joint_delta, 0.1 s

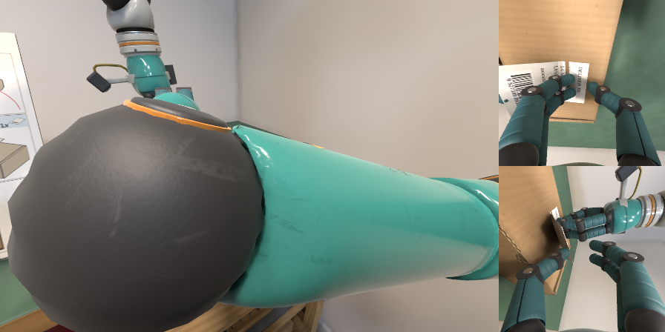R joints 48 23 -62 121 -38 -95 71, 492 -31 989, 99 -4 -12, 12 -1 99, 29, tips 0 -27 147, 12 19 147, -12 19 146. L joints 105 22 -91 48 109 -77 -121, 588 -3 943, 1 -9 -100, 97 24 -1, 16, tips 0 16 145, 12 -18 147, -12 -16 146. Torso joints 475. Base. Head -20 25. Camera 195 -31 1060, 85 -31 -42, -34 -94 0

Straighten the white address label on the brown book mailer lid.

R492501496534490476483487t500507498i500500500m500500500 L497501498502497505500499t500501500i500502500m500500500 B500500500
